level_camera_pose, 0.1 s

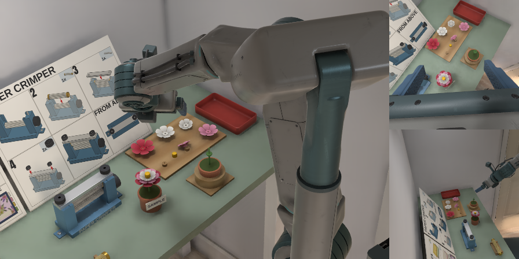R -116 846 1130, 12 76 64, 99 -3 -14, 102. Camera 1158, -3 62 78, 100 4 0
R471712532512576564599497486102

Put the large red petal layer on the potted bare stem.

R471713534511578561599497486102
